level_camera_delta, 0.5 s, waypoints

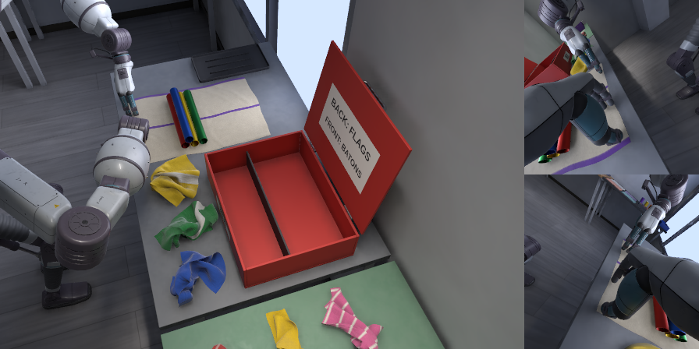R -449 1228 1092, 2 100 3, -32 -2 95, 34, tips 21 21 153, 21 96 155, 9 55 93. L -519 1228 1330, 2 100 0, -31 1 95, 62, tips 22 -18 153, 30 -99 154, 6 -101 154. Base. Camera 1254, 0 78 63, 100 0 0

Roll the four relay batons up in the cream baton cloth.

R500506499499500503501t500500500i500500500m500499499 L500506500500500501507t500504500i500497500m500498500 B500500500
